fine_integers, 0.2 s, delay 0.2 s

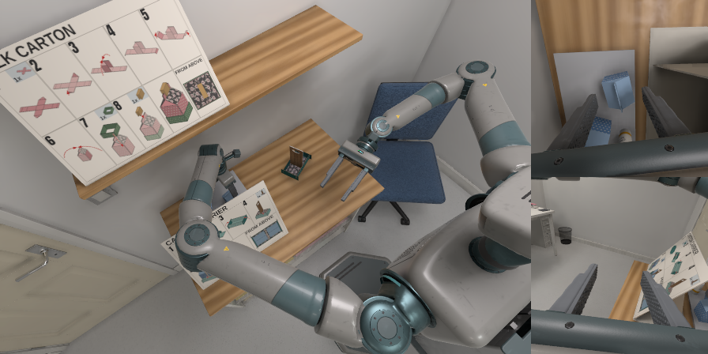R 401 48 309, -25 93 -27, 97 26 0, 70. L 718 319 143, 0 0 -100, -100 -9 0, 72. Base. Camera 182 366 1100, 44 -18 -88, -56 -82 -11
40091,4800,30882,-11853,-15431,-8972,7011,71777,31873,14311,23185,-21150,-13,7153,0,0,0

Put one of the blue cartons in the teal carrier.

40100,4777,30886,-11853,-15433,-8965,7011,71886,33501,12829,24242,-20025,62,7153,2,-8,-4
